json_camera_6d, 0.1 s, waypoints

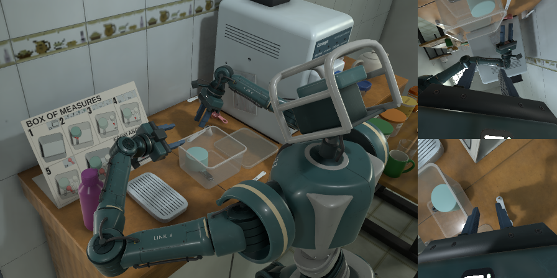R -35 -69 1507, -44 82 38, -39 -55 73, 36. L -104 -13 1220, 63 -21 75, -53 -82 21, 51. Base. Camera 956, 6 -80 -59
{"right": {"position": [-0.035, -0.069, 1.507], "rotation": [-0.808, -0.173, -0.563, -0.393, -0.552, 0.735], "gripper": 0.036}, "left": {"position": [-0.104, -0.013, 1.220], "rotation": [-0.571, 0.530, 0.628, -0.531, -0.821, 0.210], "gripper": 0.051}, "base": [0.000, 0.000, 0.000]}

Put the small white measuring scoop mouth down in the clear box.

{"right": {"position": [-0.030, -0.074, 1.556], "rotation": [-0.765, -0.125, -0.632, -0.482, -0.540, 0.690], "gripper": 0.036}, "left": {"position": [-0.081, -0.020, 1.245], "rotation": [-0.641, 0.393, 0.659, -0.542, -0.840, -0.027], "gripper": 0.051}, "base": [0.000, 0.000, 0.000]}
